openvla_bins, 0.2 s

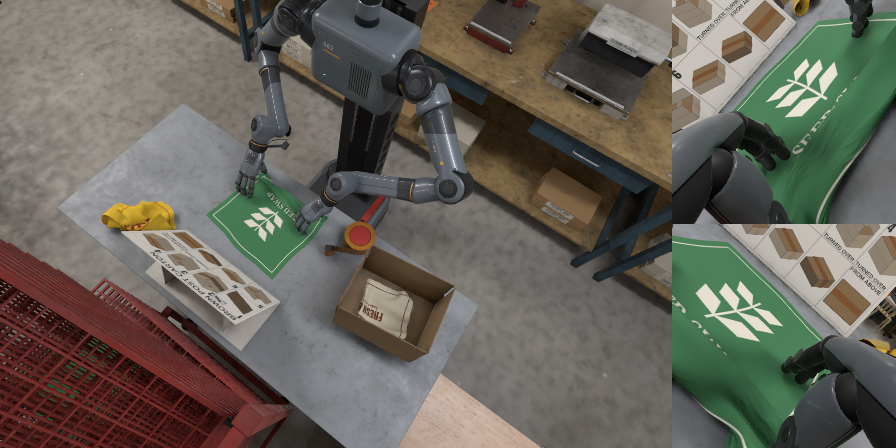R -295 -155 1464, -7 46 88, -47 77 -44, 96, tips 17 -11 122, 29 106 124, 6 107 125, -18 107 121. L -90 -15 1414, -6 42 91, 85 -45 27, 70, tips 16 -3 124, 27 -90 125, 6 -90 125, -16 -90 121. Base. Camera 1299, 7 -42 -91

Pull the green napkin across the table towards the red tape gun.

128 126 128 128 128 128 255 128 128 128 128 128 128 128 128 128 128 128 128 128 128 128 128 128 128 184 128 128 128 128 128 128 128 128 128 128 128 128 128 128 128
